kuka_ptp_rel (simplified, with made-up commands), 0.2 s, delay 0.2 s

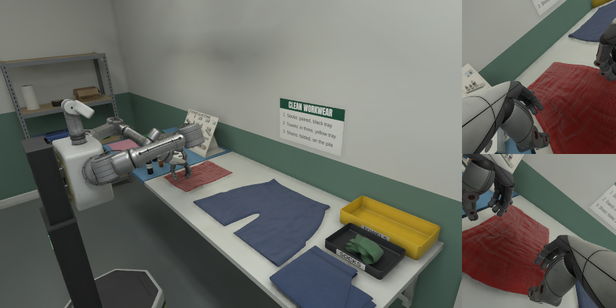R joints 97 37 -91 115 -122 84 -68, 529 -20 72, 2 0 -100, 99 -15 2, 45, tips 14 20 134, 25 81 135, 6 81 136, -11 82 131. L joints 68 63 -78 129 40 -66 77, 607 149 82, 3 -2 -100, -96 26 -3, 45, tips 14 -20 134, 25 -81 135, 7 -81 135, -11 -82 131. Torso joints 633. Base. Camera -181 -1475 851, 55 74 -38, 79 -62 -6

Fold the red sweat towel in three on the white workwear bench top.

R: PTP_REL {A1 -0.57, A2 2.44, A3 -0.90, A4 2.45, A5 -2.64, A6 -2.89, A7 -2.53}
R: GRIP(44.7)
L: PTP_REL {A1 -2.27, A2 -0.52, A3 -0.31, A4 4.33, A5 -3.56, A6 -6.05, A7 6.21}
L: GRIP(44.6)
